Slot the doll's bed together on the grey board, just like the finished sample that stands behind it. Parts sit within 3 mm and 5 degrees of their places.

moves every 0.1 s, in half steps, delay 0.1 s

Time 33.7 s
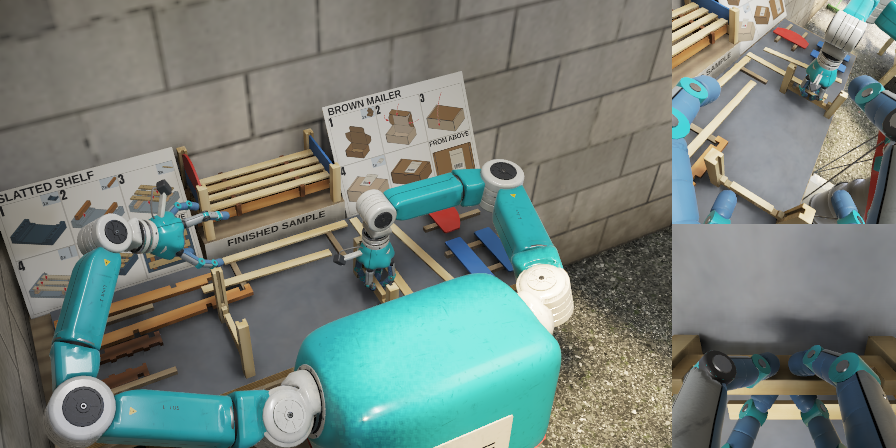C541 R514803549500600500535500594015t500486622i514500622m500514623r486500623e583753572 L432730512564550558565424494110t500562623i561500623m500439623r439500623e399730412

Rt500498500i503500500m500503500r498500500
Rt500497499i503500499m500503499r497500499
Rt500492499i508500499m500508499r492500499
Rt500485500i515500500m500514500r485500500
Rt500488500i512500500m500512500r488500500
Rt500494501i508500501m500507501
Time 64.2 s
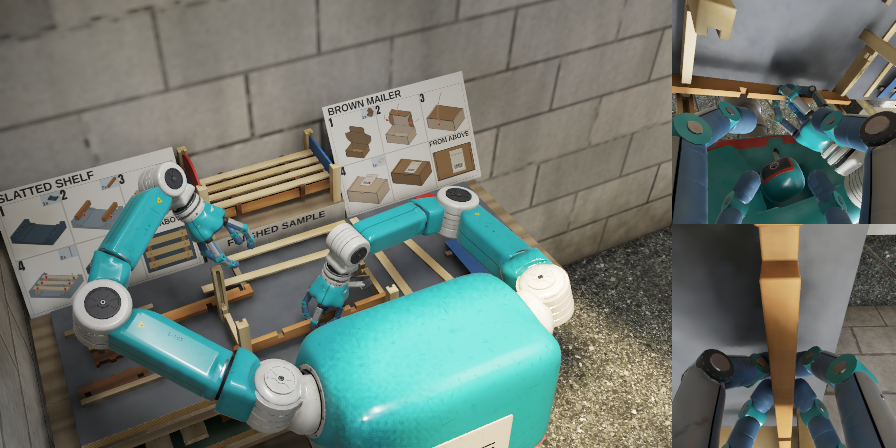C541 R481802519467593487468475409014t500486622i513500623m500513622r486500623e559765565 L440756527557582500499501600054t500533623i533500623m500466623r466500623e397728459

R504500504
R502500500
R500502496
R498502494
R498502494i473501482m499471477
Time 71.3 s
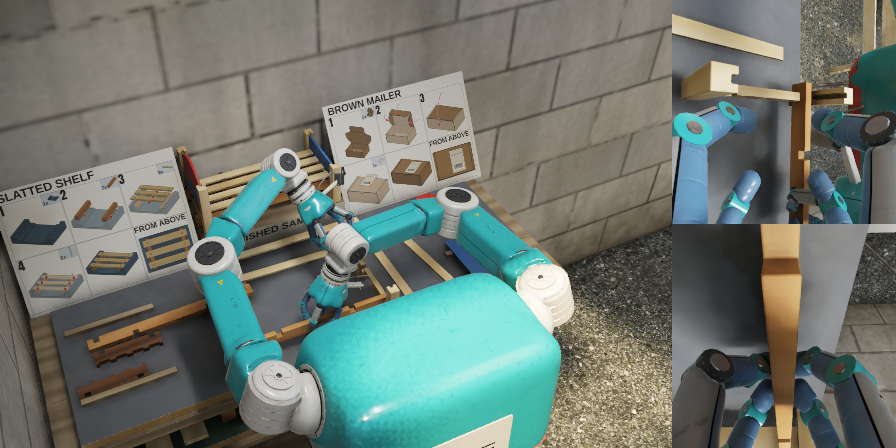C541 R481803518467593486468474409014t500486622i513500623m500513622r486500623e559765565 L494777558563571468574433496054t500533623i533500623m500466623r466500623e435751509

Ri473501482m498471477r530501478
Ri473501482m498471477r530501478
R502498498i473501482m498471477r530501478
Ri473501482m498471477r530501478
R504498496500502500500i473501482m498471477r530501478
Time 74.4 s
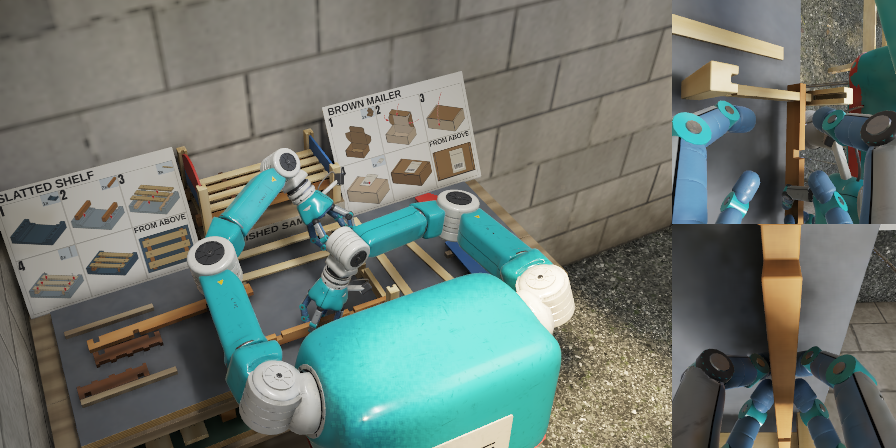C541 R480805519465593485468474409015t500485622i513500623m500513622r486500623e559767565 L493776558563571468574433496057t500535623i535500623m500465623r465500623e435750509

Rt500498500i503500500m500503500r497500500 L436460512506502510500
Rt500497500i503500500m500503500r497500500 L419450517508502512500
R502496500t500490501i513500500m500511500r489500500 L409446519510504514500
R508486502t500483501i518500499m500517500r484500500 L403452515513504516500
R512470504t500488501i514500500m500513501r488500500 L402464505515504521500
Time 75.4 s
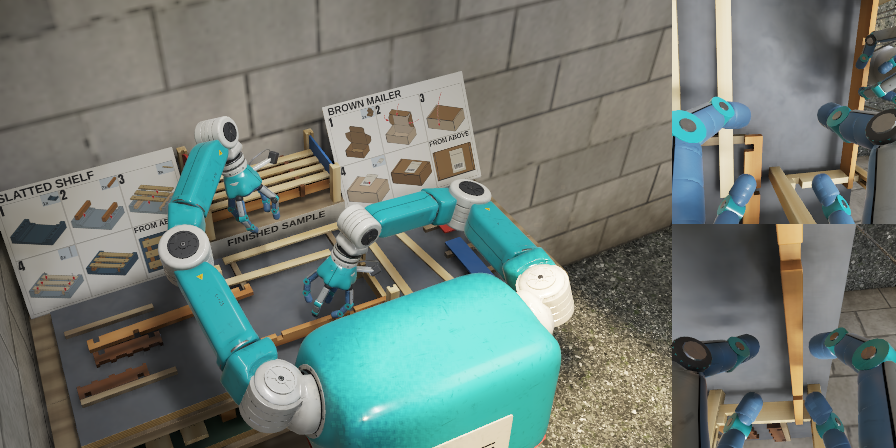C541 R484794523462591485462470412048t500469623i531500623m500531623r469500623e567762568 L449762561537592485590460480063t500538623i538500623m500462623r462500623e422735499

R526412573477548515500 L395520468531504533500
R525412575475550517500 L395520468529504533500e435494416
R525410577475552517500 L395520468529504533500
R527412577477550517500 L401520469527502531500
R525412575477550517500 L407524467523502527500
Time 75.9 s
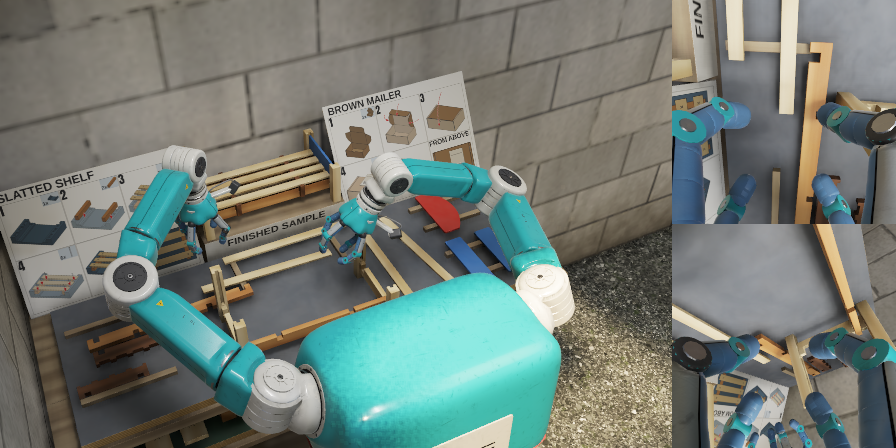C541 R492768545441580488435445448048t500469623i531500623m500531623r469500623e585757572 L416769552502599514596502471063t500538623i538500623m500462623r462500623e402734476

R524418571477548515500 L429536464511504516500
R522424565480544513500 L455546458498504506500
R516442551486532512500 L486554455482504493500
R511458532490522508500 L509556456471502483500
R505476516494512504500 L519548465471502481500
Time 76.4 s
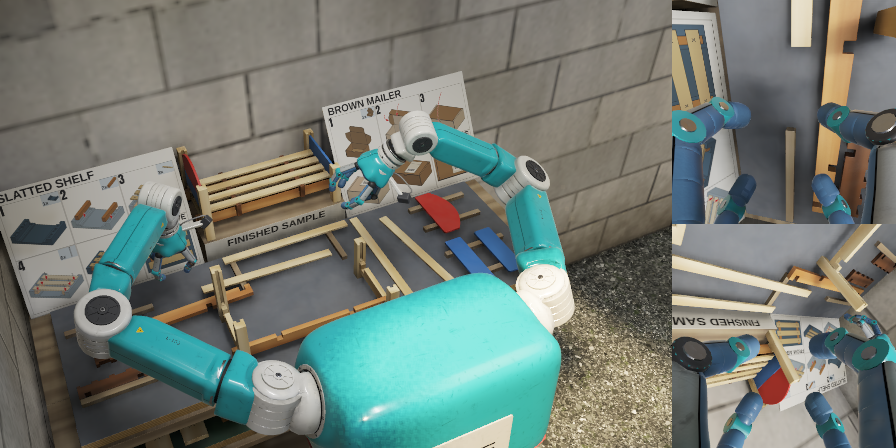C541 R497747564429570500431429489048t500469623i531500623m500531623r469500623e595751573 L400781542492598518594514469063t500538623i538500623m500462623r462500623e394738462

R502490504 L517534475476502485500
L511516484486500492500
R502498498
hold
L500498498
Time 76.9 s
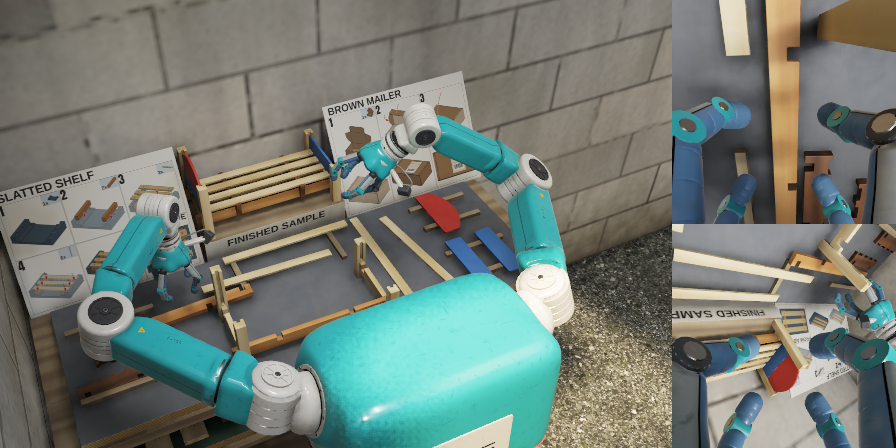C541 R498745566427569502431428495048t500469623i531500623m500531623r469500623e596750572 L403789536503600501594497467063t500538623i538500623m500462623r462500623e394742464

hold
L500510498
L498526496
L496546494
L496562494502498500500
L496566494
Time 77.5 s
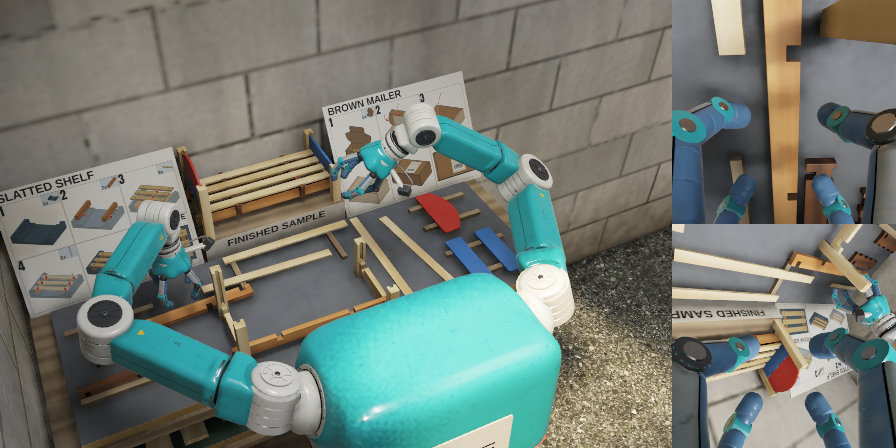C541 R498745566427569502431428494048t500469623i531500623m500531623r469500623e596750572 L403795535503600501594497467063t500538623i538500623m500462623r462500623e393744464

L498562496
L502544498
L502526498e500508500
L500510498e500500500
L500502498e500500500
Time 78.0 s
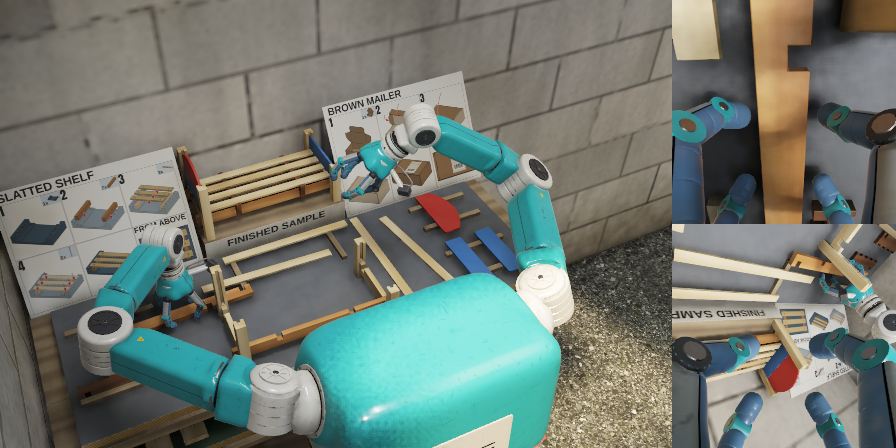C541 R498745566427569502431428494048t500469623i531500623m500531623r469500623e596750572 L402810535503600501595498468063t500538623i538500623m500462623r462500623e393750463

Le500498498
hold
hold
L500494498t500499500i499500500m500501500r501500500
L498494500t500495500i496500500m500505500r505500500
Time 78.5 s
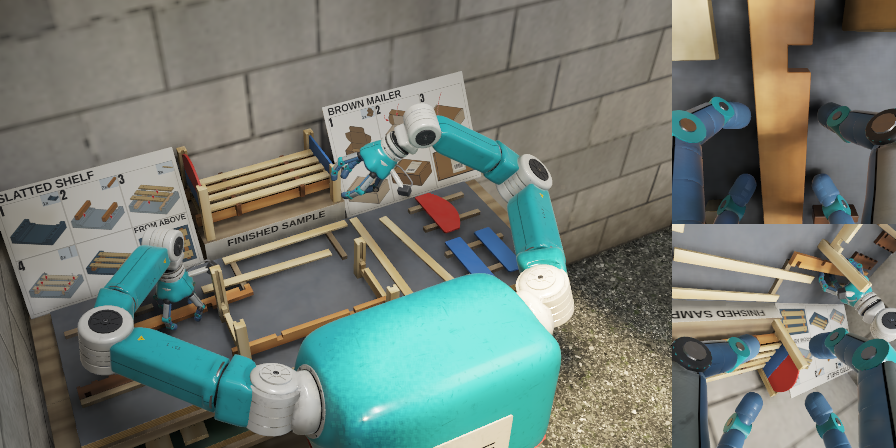C541 R498745566427569502431428494048t500469623i531500623m500531623r469500623e596750572 L402811535503600501595498468063t500538623i538500623m500462623r462500623e393750463

hold
Lt500495500i496500500r505500500
Lt500495500i496500500m500504500r505500500
Lt500495500i496500500m500504500r505500500
Lt500495500i496500500m500504500r505500500
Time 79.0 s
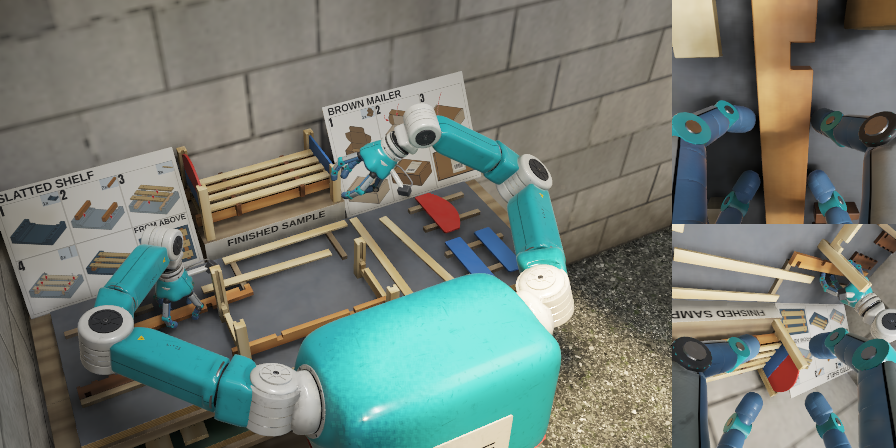C541 R498745566427569502431428494048t500469623i531500623m500531623r469500623e596750572 L402810535503600501595498468053t500532623i534500623m500466623r467500623e393750464

Lt500495500i496500500m500504500r505500500
Lt500495500i496500500m500504500r505500500
Lt500501500i501500500m500499500r502500500
Lt500494498i491500497m500509497r509500497
Lt500487495i481500493m500519493r519500492
Lt500481491i473500488m500527488r526500487
Lt500483492i475500489m500525489r524500488
hold
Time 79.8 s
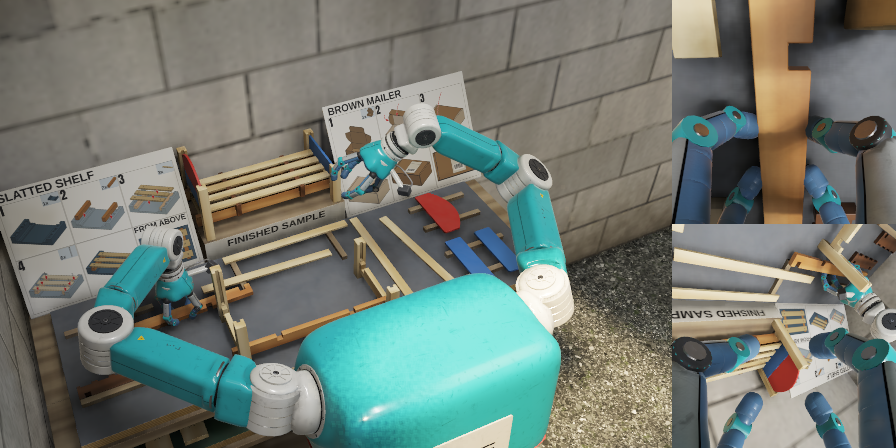C541 R498745566427569502431428494048t500469623i531500623m500531623r469500623e596750572 L402810535503600501595498468041t500526623i528500622m500472622r474500622e393750464

hold
hold
R490506500t500496500i503500500m500504500r497500500 L502486498
R480514501 L502474498
R468524503i503500500r497500500 L500456500
R464528503 L500440500
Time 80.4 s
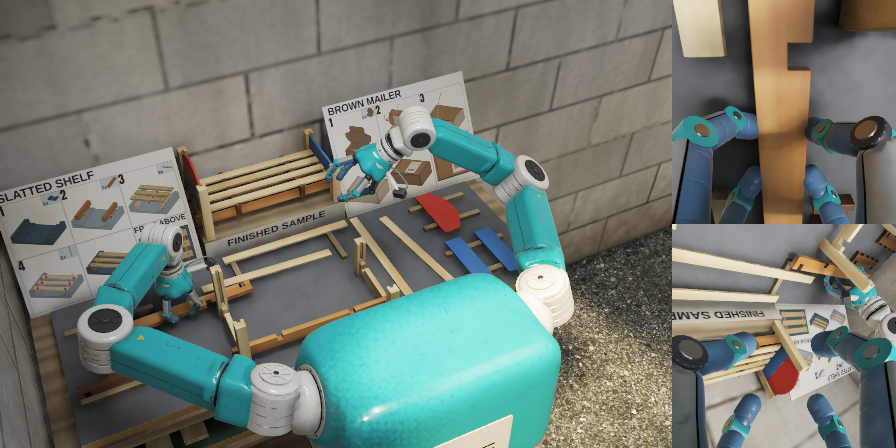C541 R495747567427569501431428494055t500466623i533500623m500534623r467500623e594751573 L402807535503600501595498468039t500525622i528500622m500472622r475500622e393749463

R468526503 L502426500500496498500
R476518501 L506418502500492494500
R486508500 L514414508502482486500
L522412513503470478500
L529412517503460470500
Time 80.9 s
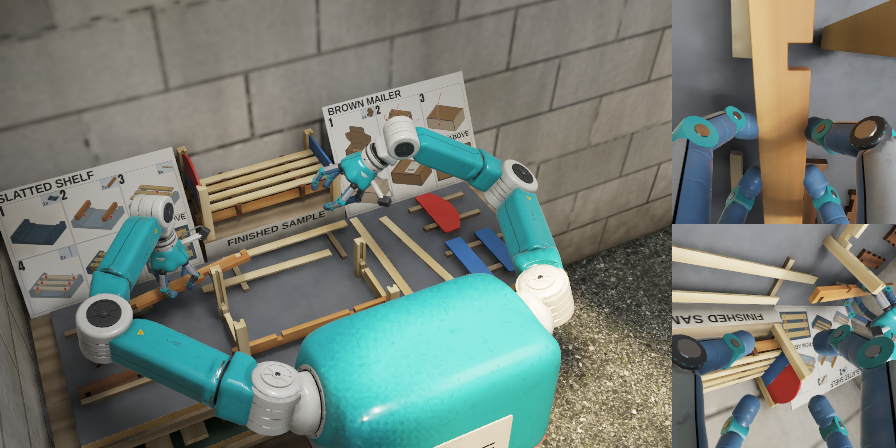C541 R488753567427569501431428494056t500465623i534500623m500535623r466500623e589754573 L404787536511599504597490477039t500525622i528500622m500472622r475500622e394742463

L537412519503452464500
L545418524503448462500
L553428526503450462500e504484498
R502498498 L569442532503450460500e502490496
L585460535503450460500e500496498
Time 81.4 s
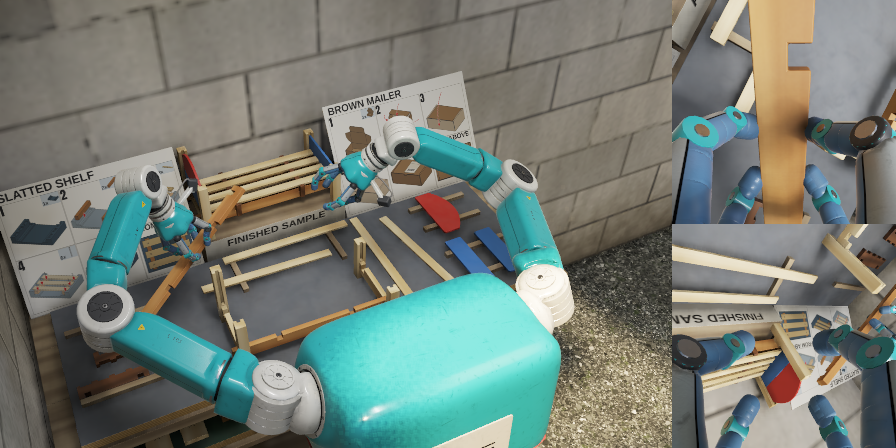C541 R488753567427569501431428494056t500465623i535500623m500535623r466500623e589754573 L417765544539590519588457519039t500525622i528500622m500472622r475500622e395737465

L597478541503450462500
L605488544505450462500
L609496544505448460500
L607500544505448460500m501524489r522500490
L603502544503448460500
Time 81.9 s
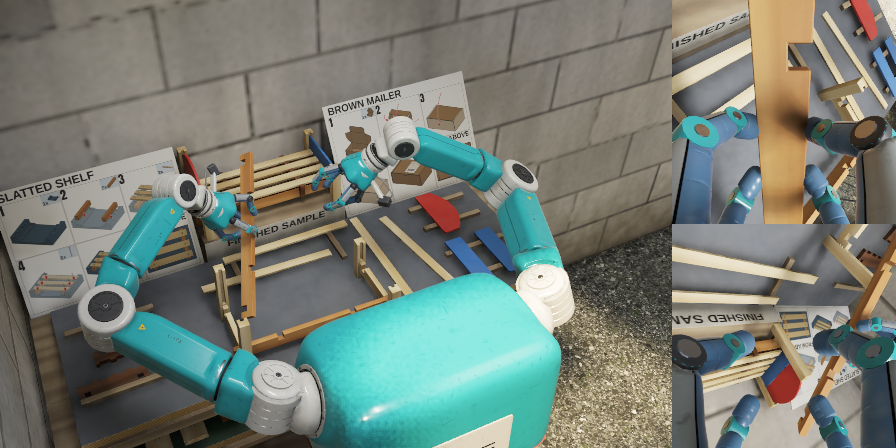C541 R488753567427569501431428494056t500465623i535500623m500535623r466500623e589754573 L444761557554571546550430551039t500525622i528500622m500473622r475500622e396738465

L603502544503448460500e515480523
L589502537505456466500
L573500529505464472500e529454527
L559502522503470478500
L545500516501478484500
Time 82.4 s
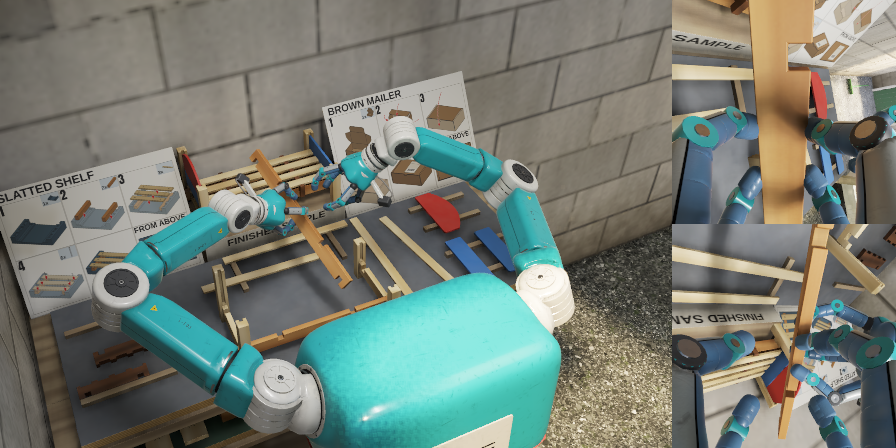C541 R488753567427569502431428494056t500465623i535500623m500535623r466500623e589754573 L467761569549552570502419558039t500525622i528500622m500473622r475500622e400732472

L528498509500486488500
L512498502
hold
hold
R496506496500502498500
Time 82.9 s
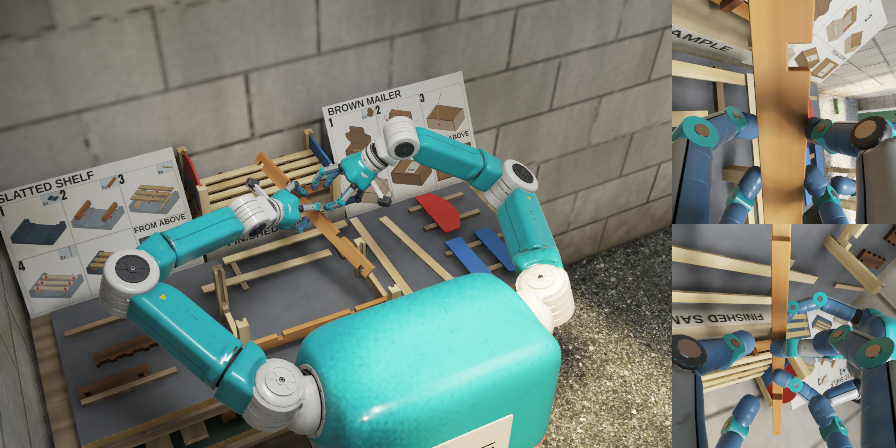C541 R488753567427569501431428494056t500465623i535500623m500535623r466500623e589754573 L472762571547548574491419558039t500525622i528500622m500473622r475500622e404727476

R488518496498504498500
R480530495498504498500
R474536497498504498500 Lm501524489
R472534499 Lm501524489
R472530497 Lm501524489
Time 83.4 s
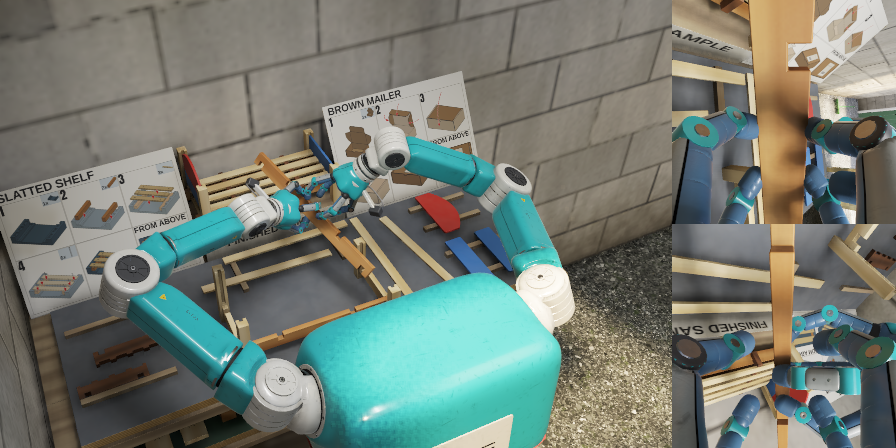C541 R483760567429570503430429498056t500465623i535500623m500535623r466500623e586756573 L472762571547548574491419558039t500525622i528500622m500473622r475500622e404727476

R480520497500500500500 Lm501524489
R488510500 Lm501524489
R494502500 Lm501524489
Lm501524489
Lm502524489
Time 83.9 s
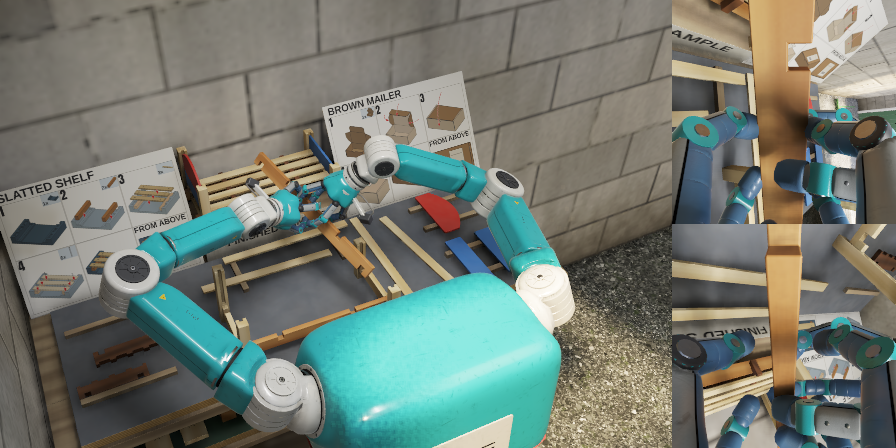C541 R479765567429570503430429498056t500465623i535500623m500535623r466500623e582759572 L472762571547548574491419558039t500525622i528500622m500473622r475500622e404727476

Lm502524489
Lm502524489
Lm502524489
Rt500505500i495500500m500495500r505500500 Lm502524489
Lm502524489
Ri495500500r505500500 Lm502524489
Rt500504500i494500500m500495500r505500500 Lm502524489
Rt500504500i495500500m500495500r505500500 Lm502524489
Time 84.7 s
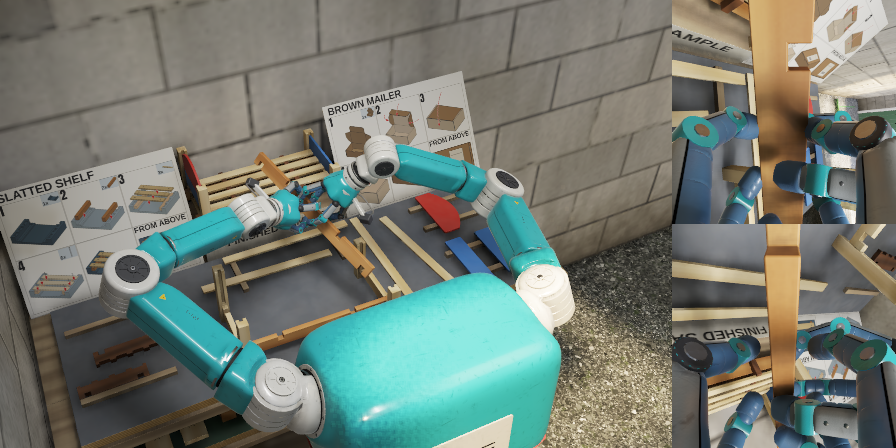C541 R479765567429570503430429498047t500470623i530500623m500530623r470500623e582759572 L472762571547548574491419558039t500525622i528500622m500473622r475500622e404727476

Rt500504500i494500500m500495500r505500500 Lm502524489
Rt500504500i494500500m500495500r505500500 Lm502524489
Rt500504500i494500500m500495500r505500500 Lm502524489
Rt500504500i494500500m500495500r505500500 Lm502524489
Rt500504500i494500500m500495500r505500500 Lm502524489
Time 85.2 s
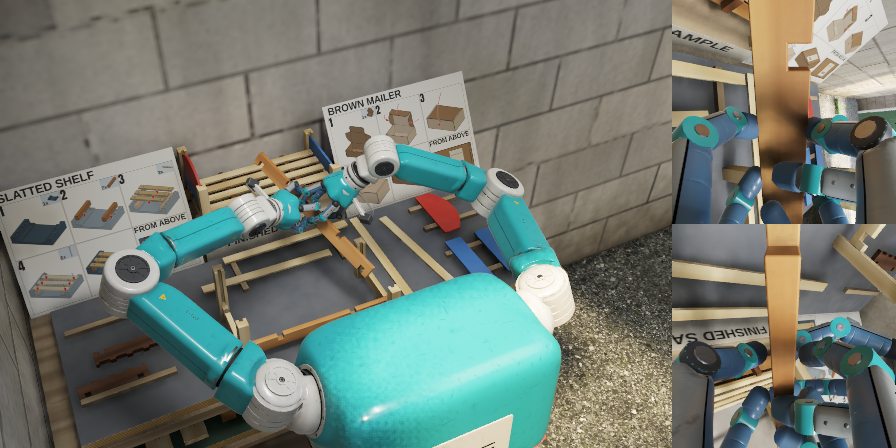C541 R479765567429570503430429498034t500476623i522500623m500523623r477500623e582759572 L472762571547548574491419558039t500525622i528500622m500473622r475500622e404727476

Rt500504500i494500500m500495500r505500500 Lm502524489
Rt500504500i494500500m500495500r505500500 Lm502524489
Rt500504500i494500500m500495500r505500500 Lm502524489
Rt500504500i499500499m500495500r505500500 Lm502524489
Rt500504500m500495500r501500500 Lm502524489
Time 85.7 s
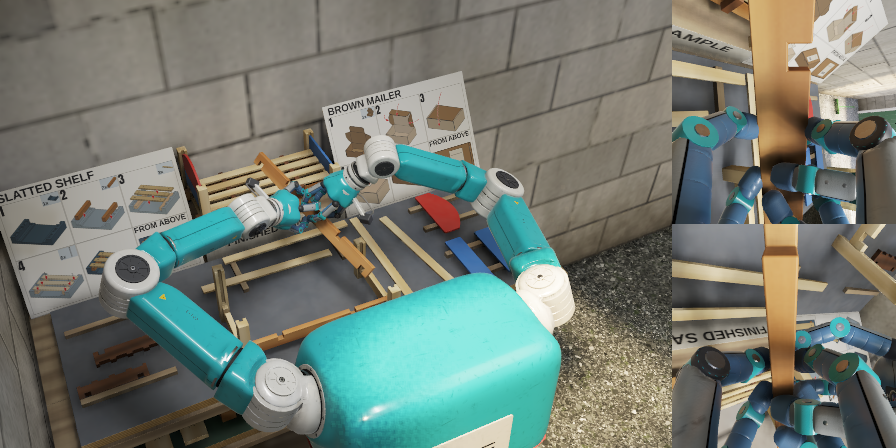C541 R479765567429570503430429498021t500482623i516500624m500516623r483500624e582759572 L472762571546548574491419558039t500525622i528500622m500473622r475500622e404727476

Rt500501500i496500498m500498499r503500499 Lm502524489
Rt500508496i483500492m500487493r514500492 Lm502524489r522500491
Rt500515491i472500484m500476485r526500484 Lm502524489
Rt500521486i468500477m500470478r531500477 Lm502524489
Rt500520488i470500479m500472480r530500479 Lm502524489r522500490
Rt500519488i470500478 Lm502524489
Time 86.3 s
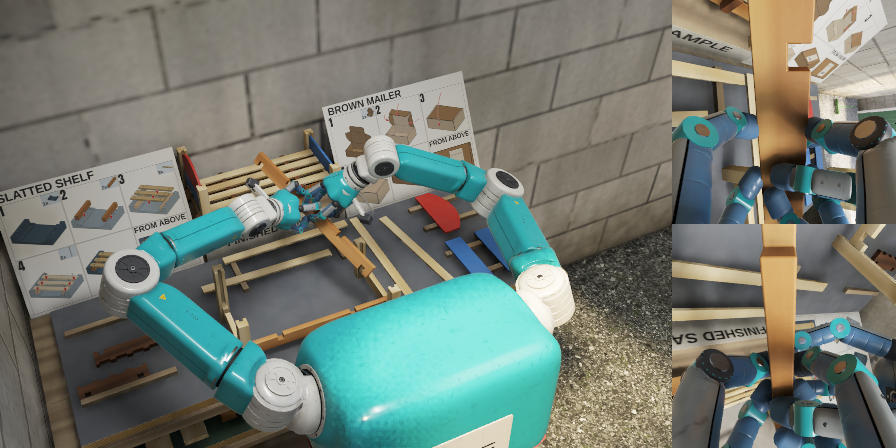C541 R479765567429570503430429498015t500485622i513500623m500513622r485500623e582759572 L472762571547548574491419558039t500525622i528500622m500473622r474500622e404727476

Lm502524489
Lm502524489
Lm502524489
Lm502524489
Lt500492497i487500496m501513496r512500496
Lt500499500i499500500m500501500r501500500
Lt500501500i501500500m500499500r499500500
Lt500502500i502500500m500498500r498500500
Lt500503500i503500500m500497500r497500500
Lt500503500i503500500r497500500
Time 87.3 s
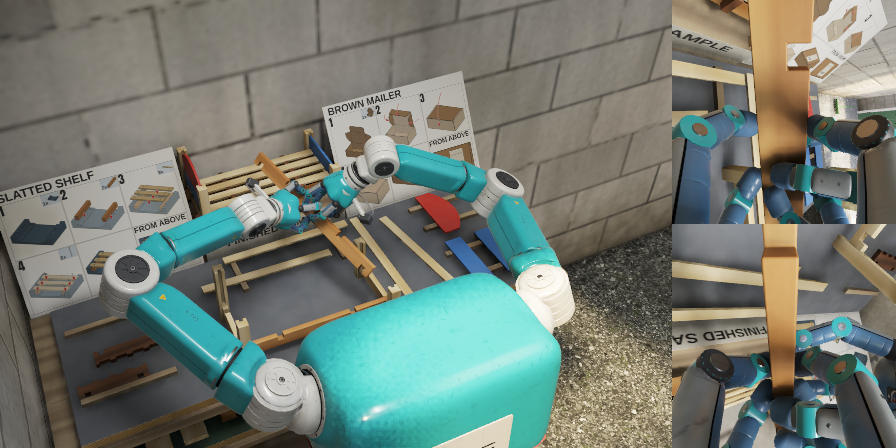C541 R479765567429570502430429498014t500486622i513500623m500513622r486500623e582759572 L472762571547548574491419558044t500527623i530500623m500470623r472500623e404727475

Lt500503499m500497499
Lm500500499
Li499500500
Lt500500501m500501500
Lt500500501r498500500
Lt500501501i501500500m500499501
Lt500502500r498500500
Lt500502500m500498501
L498494496r499500500
L496492490
